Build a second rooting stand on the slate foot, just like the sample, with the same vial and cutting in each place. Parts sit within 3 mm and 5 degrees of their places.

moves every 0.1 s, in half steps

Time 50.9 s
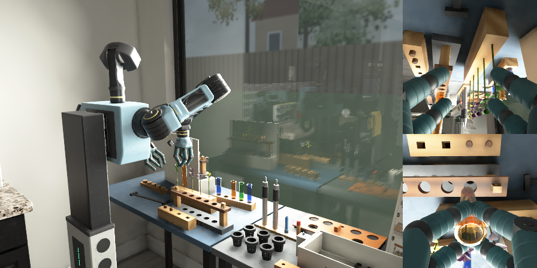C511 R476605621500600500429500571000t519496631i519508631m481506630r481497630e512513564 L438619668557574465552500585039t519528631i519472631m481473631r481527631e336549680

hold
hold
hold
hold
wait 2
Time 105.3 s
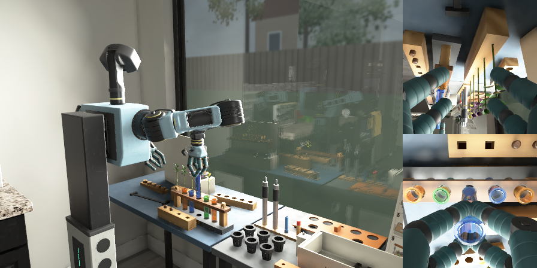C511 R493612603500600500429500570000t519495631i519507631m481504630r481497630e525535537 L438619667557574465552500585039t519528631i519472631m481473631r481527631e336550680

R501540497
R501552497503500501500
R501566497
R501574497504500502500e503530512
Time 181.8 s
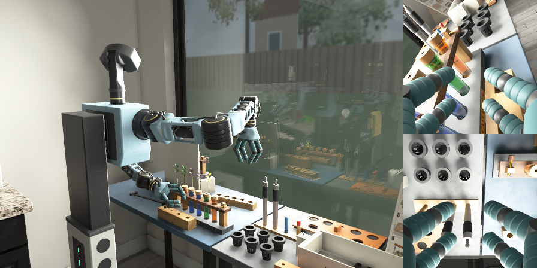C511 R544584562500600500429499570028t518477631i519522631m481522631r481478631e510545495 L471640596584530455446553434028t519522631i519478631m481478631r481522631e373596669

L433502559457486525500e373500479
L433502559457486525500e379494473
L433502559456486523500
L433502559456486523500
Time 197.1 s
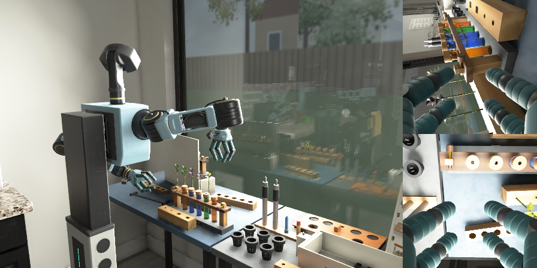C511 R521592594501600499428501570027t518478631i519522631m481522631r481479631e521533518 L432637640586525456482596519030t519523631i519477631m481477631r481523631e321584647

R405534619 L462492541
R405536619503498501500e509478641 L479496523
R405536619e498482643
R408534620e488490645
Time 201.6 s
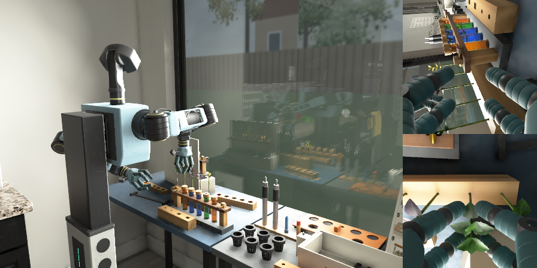C511 R474624657500600500426500567008t518488632i519513632m481514632r481487632e502543590 L427637646586524456482597519030t519523631i519477631m481477631r481523631e320582647

Rt500506497i500491496m500489496r500510496
Rt500508497i500491495m500487495r500512495
Rt500506498i500493496m500491496r500509496
Rr500509496
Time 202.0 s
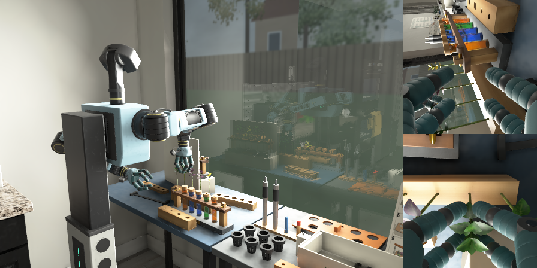C511 R474624657500600500426500567004t519490630i519511630m481512631r481488631e502543590 L427637646586524456482597519030t519523631i519477631m481477631r481523631e320582647

Rm500491496
Ri500492497m500490496r500510496
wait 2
R501462497t500505498i500491496m500489496e501476497
R501426497r500511496e503458493
R501390497t500506498e504440488
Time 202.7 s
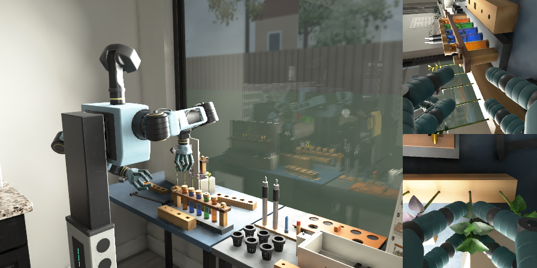C511 R474620657500600500426500567004t519490630i519511630m481512631r481488631e503541590 L427637646586524456482597519030t519523631i519477631m481477631r481523631e320582647

R498376497500498500500i500490496m500488495r500512495
R498364497500484500500i500489496m500487495r500513495
R498360497498470501500
R500356496498456501500e494444487
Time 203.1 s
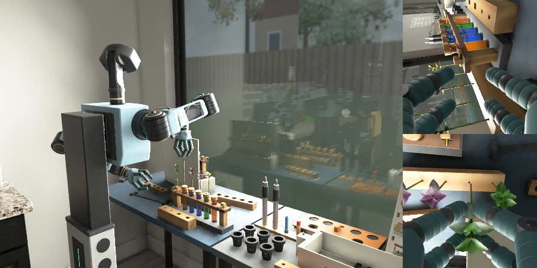C511 R474599657500600501421500562003t519490630i519510630m481512631r481489631e503531587 L427637646586524456482597519030t519523631i519477631m481477631r481523631e320582647

R503358493498450501500e493446485
R506368484500448500500e497450481
R512384474500448500500e504458476
R520406457500448500500e517466463
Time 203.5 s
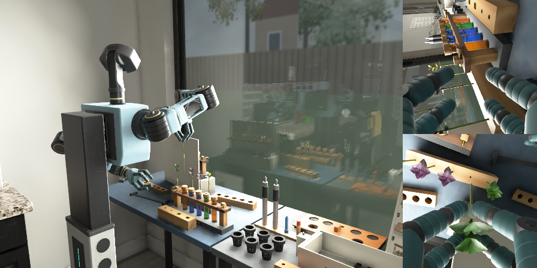C511 R474578655500600501408500539003t519490630i519510630m481512631r481489631e503523584 L427637646586524456482597519030t519523631i519477631m481477631r481523631e320582647

R529428441498446501500
R539454423498446501500
R546476409497446499500
R556498394499448498500
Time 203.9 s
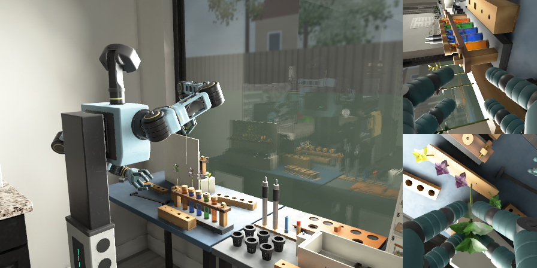C511 R480569645500600501401500510003t519490630i519510630m481512631r481489631e510520574 L427637646586524456482597519030t519523631i519477631m481477631r481523631e320582647

R560514382499448498500e562516392
R565526374498448501500e559524380
R566532368498446501500t499506498i501490496m501488495r501513494e552532372
R567534367498446501500e541538367
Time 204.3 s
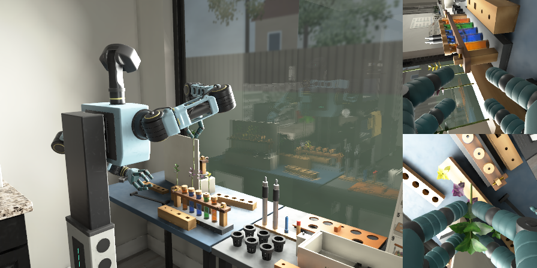C511 R490572627500600501402500482003t519490630i519510630m481512631r481489631e519524556 L427637646586524456482597519030t519523631i519477631m481477631r481523631e320582647

R567536367497446499500e531542362
R566536368497448499500e518544361
R566536368497448499500e505548359
R566536368497448499500e493552358
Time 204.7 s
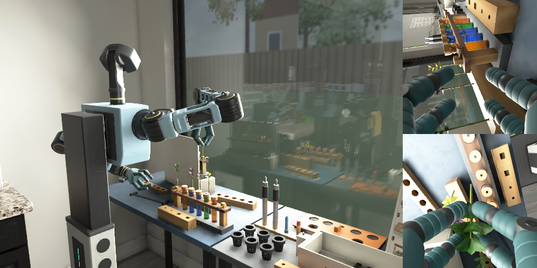C511 R499577609500600501409500458003t519490630i519510631m481512631r481489631e523530533 L427637646586525456482597519030t519523631i519477631m481477631r481523631e320582647

R563536372497448499500e480552364
R552538391497454499500e474544384
R539536416497462499500i501490495m501488495r501513494
R522528448497474499500
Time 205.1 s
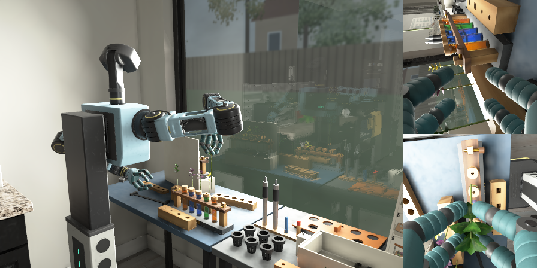C511 R510583589500600501425500434003t519490630i519510631m481512631r481489631e520538513 L427637645586525456482597519030t519523631i519477631m481477631r481523631e320582647

R510516475
hold
Ri501490496m501488495r501513494
Ri501490496m501488495r501513494
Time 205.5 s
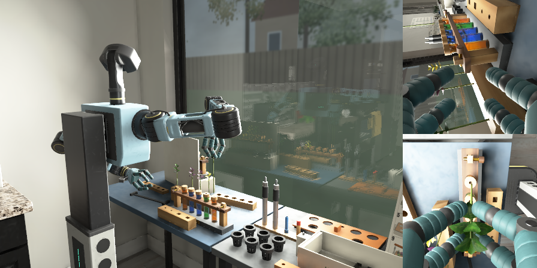C511 R511585586500600500430500429003t519490630i519510630m481512631r481489631e519539510 L427637646586525456482597519030t519523631i519477631m481477631r481523631e320582647

Ri501490496m501488495r501513494
R501504497i501490496m501488495r501513494
R502512499i501490496m501488495r501513494
R503522501i501490496m501488495r501513494
R499526503i501490496m501488495r501513494
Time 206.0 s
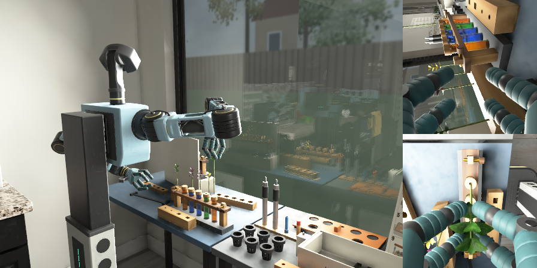C511 R511587586500600500430500429003t519490630i519510631m481512631r481489631e519540510 L427637646586525456482597519030t519523631i519477631m481477631r481523631e320582647

R498526501i501490496m501488495r501513494
R497522499i502490495m502488495r502513494
R497516499i502490495m502488495r502513494
Ri502490495m502488495r502513494
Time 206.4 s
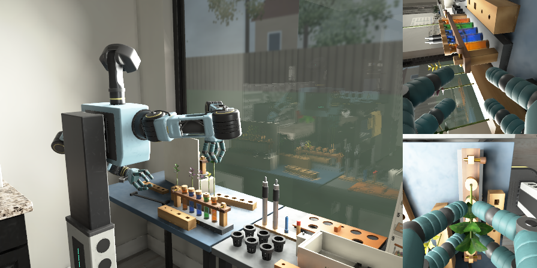C511 R511591586500600500430500429003t519490630i519510630m481512631r481489631e519541510 L427637646586525456482597519030t519523631i519477631m481477631r481523631e320582647

Ri502490496m502488495r502513494
Ri502490496m502488495r502513494
Rt499505498i502490496m502488495r502513494
Ri502490496m502488495r502514494
Ri502490496m502488495r502513494
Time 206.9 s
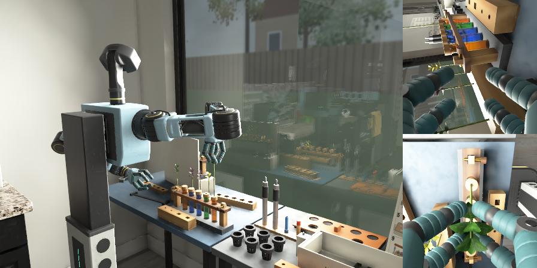C511 R511591586500600500430500429003t519490630i519510631m481512631r481489631e519541510 L427637646586525456482597519030t519523631i519477631m481477631r481523631e320582647

Ri502490496m502488495r502513494
R496500498i502490496m502488495r502513494
Ri502490496m502488495r502513494
Ri502490496m502488495r502513494
Ri502490495m502488495r502513494
Ri502490495m502488495r502513494
Ri502490496m502488495r502513494
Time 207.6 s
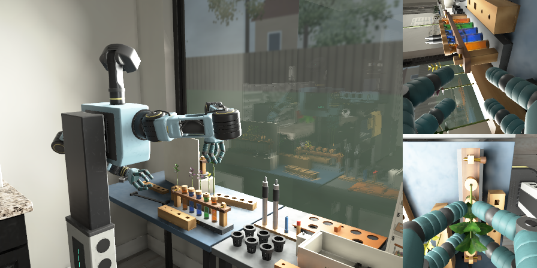C511 R511591586500600500430500429003t519490630i519510630m481512631r481489631e519541510 L427637646586525456482597519030t519523631i519477631m481477631r481523631e320582647

Ri502491496m502488495r502513494
R497504499i502491496m502488495r502513494
R496530498i502490496m502488495r502513494
R495560496501500497500i502490496m502488495r502513494
R495590496i502490496m502488495r502513494
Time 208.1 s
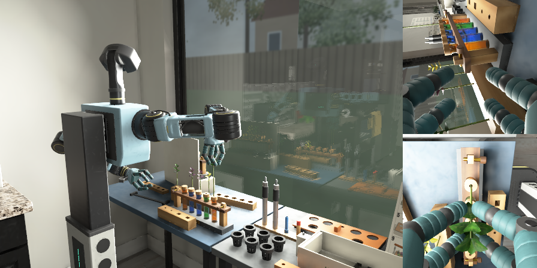C511 R511595586500600500430500429003t519490630i519510631m481512631r481489631e519542510 L427637646586525456482597519030t519523631i519477631m481477631r481523631e320582647

R497608495i502490496m502488495r502513494
R498616494i502490496m502488495r502513494
R498616494i502490496m502488495r502513494e505522508
R498598494i502490496m502488495r502513494
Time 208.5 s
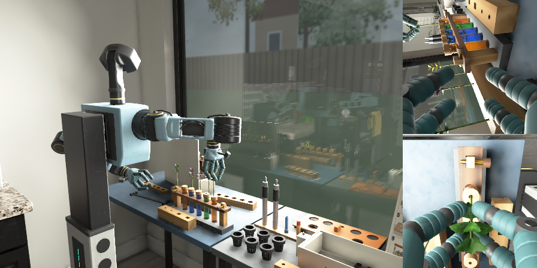C511 R511613586501600499430500429003t519490630i519510631m481512631r481489631e520546511 L427637646586525456482597519030t519523631i519477631m481477631r481523631e320582647

R497576495t499504498i502493496m502491496r502510495
R497546495t500501500i501498499m501497499r501504499
Rt500499500i500501500m500501500r500499500
Rt500497500i500503500m500503500r500497500
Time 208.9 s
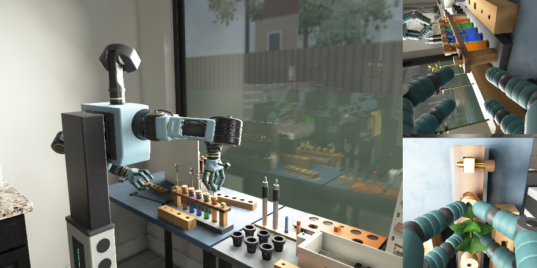C511 R511623585501600500430501429005t519489631i519511631m481513631r481488631e520548512 L427637646586525456482597519030t519523631i519477631m481477631r481523631e320582647

R499502498t500495500i500505500m500505500r500495500
Rt500493500i500507500m500506500r500494500
Rt500493500i500506500m500506500r500495500
Rt500497500m500502500r500498500
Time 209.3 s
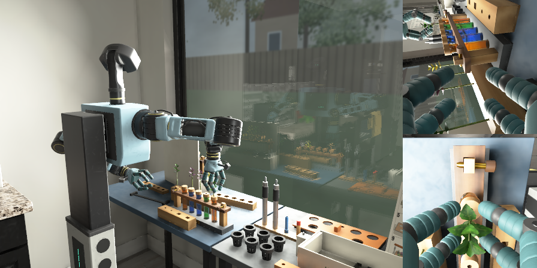C511 R511623585501600500430501429018t519482631i519517631m481519631r481482631e520548512 L427637646586525456482597519030t519523631i519477631m481477631r481523631e320582647

R499496498t500496500i500505500m500503500r500496500
R497482499
R497464499
R498450501
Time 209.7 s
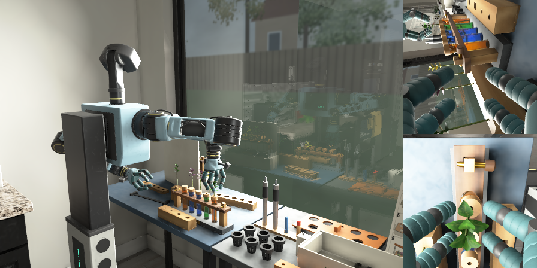C511 R511621585501600500430501429026t519479631i519521631m481521631r481479631e520547512 L427637646586525456482597519030t519523631i519477631m481477631r481523631e320582647

R498444501500502500500
R498442504498514501500
R497444507498528501500
R495448515498540501500
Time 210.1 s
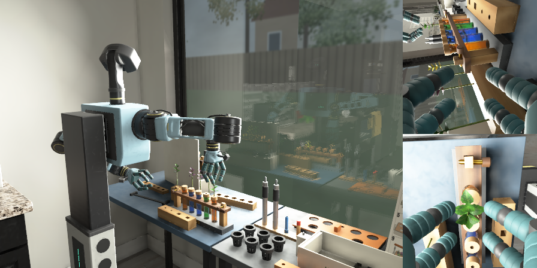C511 R510612586501600500425501433027t519478631i519522631m481522631r481478631e520546511 L427637646586525456482597519030t519523631i519477631m481477631r481523631e320582647

R492456524500548500500
R487468539500552500500
R482482550500552500500
R479492561500552500500e521486574
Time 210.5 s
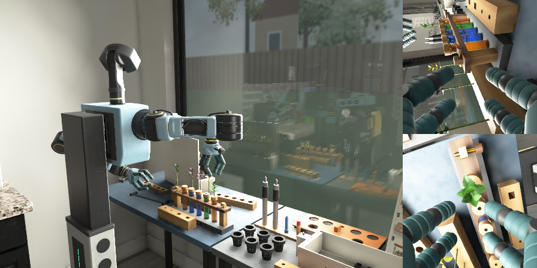C511 R509606591501600499410500456027t519478631i519522631m481521631r481478631e522544517 L427637646586525456482597519030t519523631i519477631m481477631r481523631e320582647

R476500567500552500500
R477504572502552499500
R475506573502552499500
R477506572503552501500
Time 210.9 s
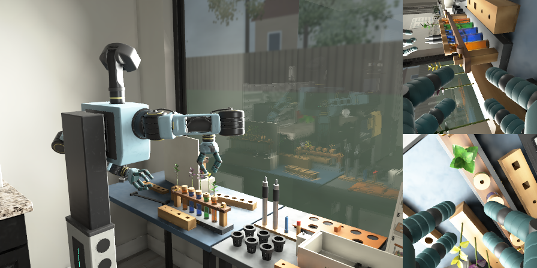C511 R506607601501600499402500480027t519478631i519522631m481522631r481478631e525542530 L427637646586525456482597519030t519523631i519477631m481477631r481523631e320581646

R477506572503552501500
R477506572503552501500
R475504573502552499500e496496583
R475504573502552499500e494496577
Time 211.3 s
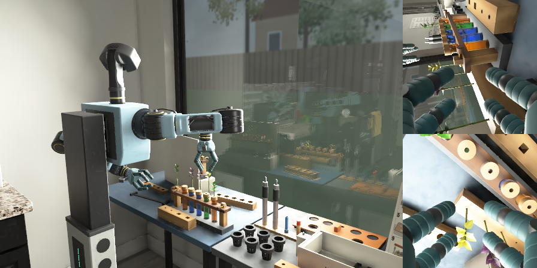C511 R502608614500600499401500512027t519478631i519522631m481522631r481478631e525543543 L427637646586525456482597519030t519523631i519477631m481477631r481523631e320581646

R475504573502552499500e490498577
R477504572503552501500e486498575
R477506572503552501500e484502572
R478506571503552501500
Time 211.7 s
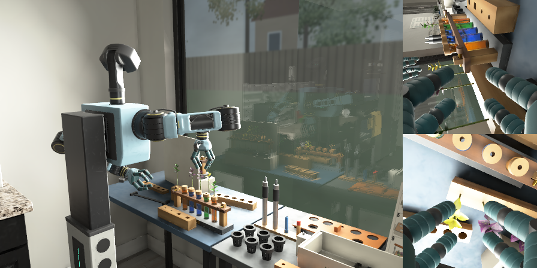C511 R499609625500600499407501537027t519478631i519522631m481522631r481478631e523542555 L427637646586525456482597519030t519523631i519477631m481477631r481523631e320582647

R476508567503552501500
R482512554502546499500
R486516537502538499500
R491514520502526499500
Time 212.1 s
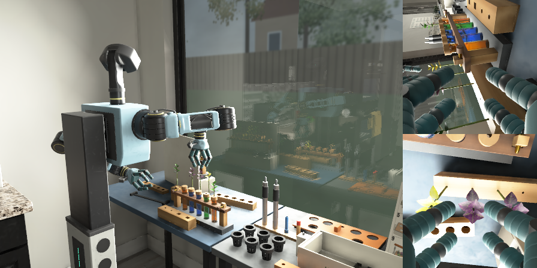C511 R496610635500600499420501560027t519478631i519522631m481522631r481478631e520544565 L427637646586525456482597519030t519523631i519477631m481477631r481523631e320582647

hold
R500502500
hold
hold
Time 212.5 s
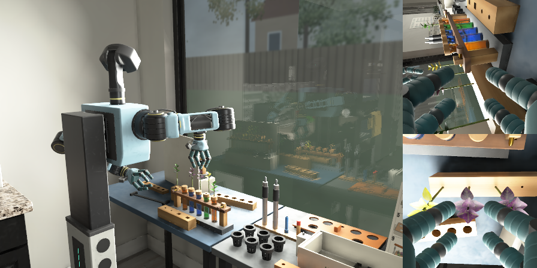C511 R495612637500600500426500567027t519478631i519522631m481522631r481478631e520544566 L427637646586525456482597519030t519523631i519477631m481477631r481523631e320582647

hold
hold
R501500497
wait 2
R502512496
R502526496
R501544494
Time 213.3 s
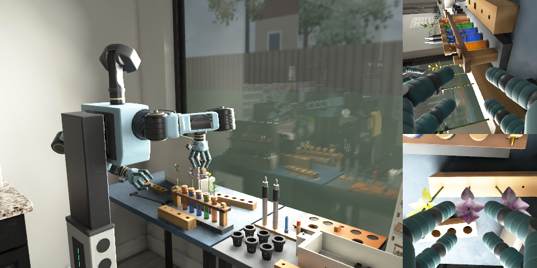C511 R495613637500600500426500567027t519478631i519522631m481522631r481478631e520545566 L427637646586524456482597519030t519523631i519477631m481477631r481523631e320582647

R501554494
R500554496
R501548497
R499532498
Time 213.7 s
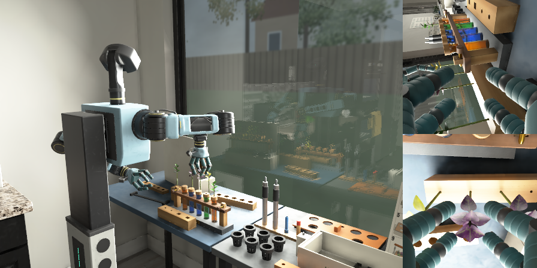C511 R495622637500600500426500567027t519478631i519522631m481522631r481478631e519549567 L427637646586525456482597519030t519523631i519477631m481477631r481523631e320582647

hold
hold
R500500496t500504500i500496500m500495500r500505500
hold
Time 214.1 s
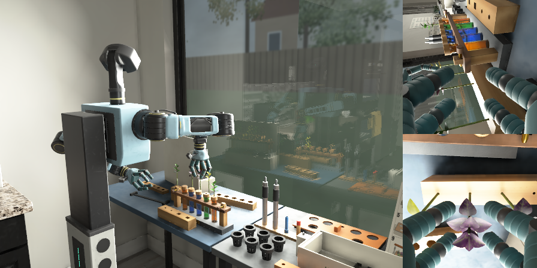C511 R495624637500600500426500567027t519479631i519522631m481521631r481478631e519550567 L427637646586525456482597519030t519523631i519477631m481477631r481523631e320582647

Rt500504500i500496500m500495500r500505500
Rt500504500i500496500m500495500r500505500
Rt500504500i500496500m500495500r500505500
Rt500504500i500496500m500495500r500505500
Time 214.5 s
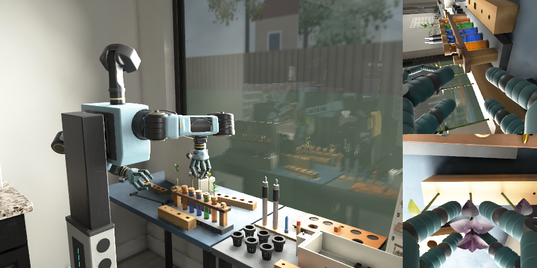C511 R495624637500600500426500567015t519485631i519516631m481514631r481485631e519550567 L427637646586525456482597519030t519523631i519477631m481477631r481523631e320582647

Rt500504500i500496500m500495500r500505500
Rt500504500i500496500m500495500r500505500
Rt499500500i500499500m500498499r500502499
Rt500503499i500494498m500493497r500506497
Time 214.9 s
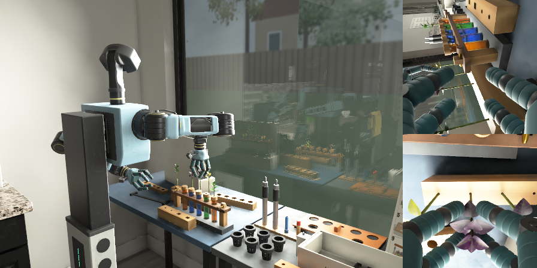C511 R495624637500600500426500567010t519487631i519514631m481512632r481488631e519550567 L427637646586524456482597519030t519523631i519477631m481477631r481523631e320582647

Rt500506497i500489495m500488494r500511494
Rt500508497i500488495m500487494r500513494
hold
hold
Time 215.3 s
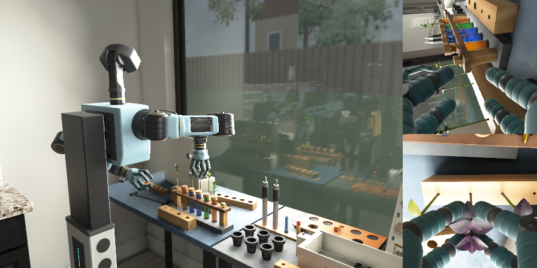C511 R495624637500600500426500567006t519489630i519511630m481510630r481490630e519550567 L427637646586524456482597519030t519523631i519477631m481477631r481523631e320582647

R499462498e502476499
R499424498
R501390497
R501380497501496502500
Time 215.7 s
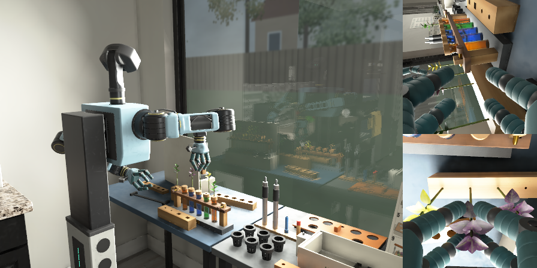C511 R495613637501600500426500567006t519489630i519511630m481510630r481490630e520546566 L427637646586524456482597519030t519523631i519477631m481477631r481523631e320581647

R501394494501484502500
R502414492500470500500
R502436485498458501500
R502448477498452501500
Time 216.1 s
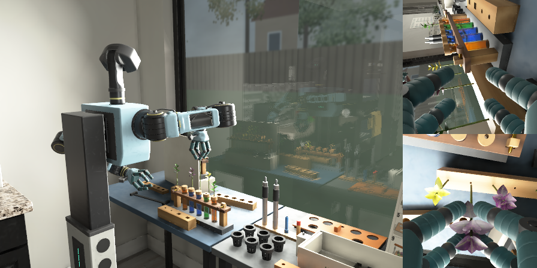C511 R496599636500600500416500554006t519489630i519511630m481510630r481490630e520540564 L427637646586524456482597519030t519523631i519477631m481477631r481523631e320582647

R505456466500450500500e508480471
R507462458500448500500e510480463
R507470448500448500500
R507474441500448500500
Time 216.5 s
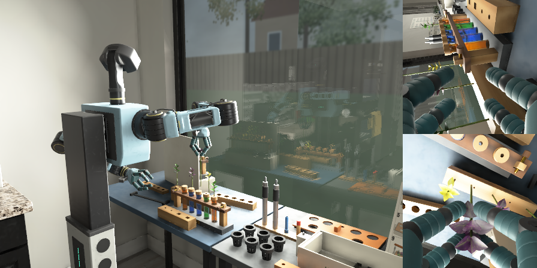C511 R497593630500600501404500529006t519489630i519511630m481510630r481490630e522537558 L427637646586524456482597519030t519523631i519477631m481477631r481523631e320582647

R510480437498448501500
R509480435498448501500
R510482434497448499500
R509482433499448498500
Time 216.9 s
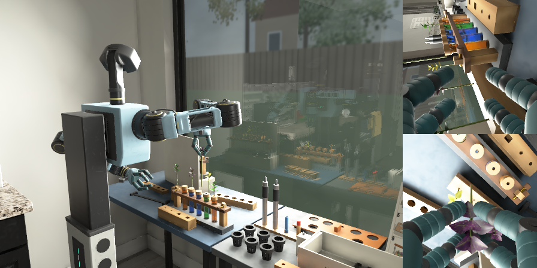C511 R498590620500600500400500500006t519489630i519511630m481510630r481490630e524537549 L427637646586524456482597519030t519523631i519477631m481477631r481523631e320582647

R509482435500448500500
R509482435500448500500
R510482434498448501500
R509482433497448499500e498496437
